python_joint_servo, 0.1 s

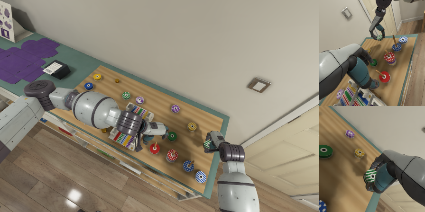R joints 50 59 -30 97 58 -62 10, 740 -437 89, 1 0 -100, 97 22 0, 50, tips 22 23 153, 31 94 155, 5 93 155. L joints 92 26 -79 119 49 -75 51, 584 -141 188, 1 -1 -100, -76 65 -1, 73, tips 22 -11 153, 30 -105 155, 6 -104 155. Torso joints 509. Base. Camera 280 -222 944, 55 16 -82, 42 -90 10
right.servo_j([0.877, 1.029, -0.516, 1.699, 1.020, -1.076, 0.168])
right.gripper.move(0.050)
right.move_thumb(0.022, 0.023, 0.153)
right.move_index(0.031, 0.094, 0.155)
right.move_middle(0.005, 0.093, 0.155)
left.servo_j([1.598, 0.453, -1.386, 2.070, 0.854, -1.311, 0.888])
left.gripper.move(0.073)
left.move_thumb(0.022, -0.011, 0.153)
left.move_index(0.030, -0.105, 0.155)
left.move_middle(0.006, -0.104, 0.155)
torso.move(0.509)
base.move(0.000, 0.000, 0.000)

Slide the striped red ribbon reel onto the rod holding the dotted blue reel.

right.servo_j([0.873, 1.069, -0.501, 1.836, 1.037, -1.138, 0.229])
right.gripper.move(0.036)
right.move_thumb(0.023, 0.032, 0.152)
right.move_index(0.030, 0.086, 0.154)
right.move_middle(0.006, 0.089, 0.154)
left.servo_j([1.590, 0.530, -1.362, 2.124, 0.853, -1.344, 0.927])
left.move_thumb(0.022, -0.010, 0.153)
left.move_index(0.029, -0.105, 0.155)
